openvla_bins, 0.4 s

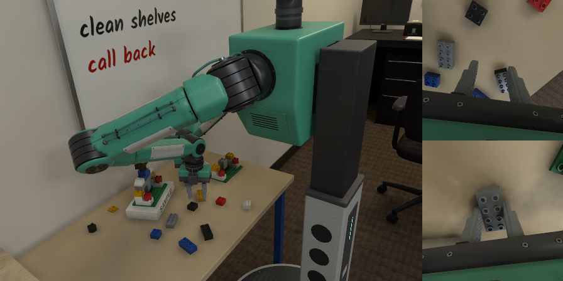R -98 179 1497, 7 90 42, 99 -1 -12, 31. L -51 205 1217, 6 90 44, 98 2 -18, 44. Base. Camera 817, -6 -90 -43

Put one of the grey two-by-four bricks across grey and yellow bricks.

147 82 121 130 155 141 0 128 128 128 128 128 128 101 128 128 128
